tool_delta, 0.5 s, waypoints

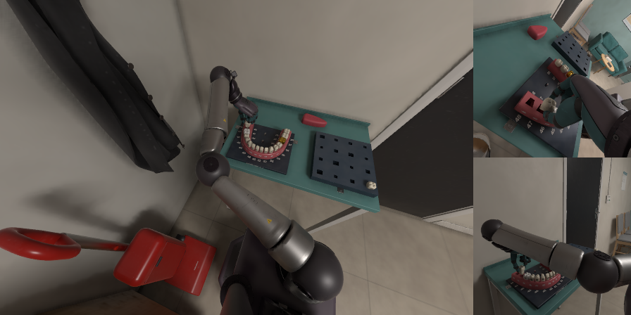R 56 525 556, 0 100 0, 98 0 -21, 14, tips 15 26 124, 15 66 125, 7 45 63, -10 42 56, -22 42 51. Base. Camera 1416, 0 83 56, 100 0 0

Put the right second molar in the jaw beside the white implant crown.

R499499507501500500486t500508498i501492498m500500499r499500500l500500500 B500500500
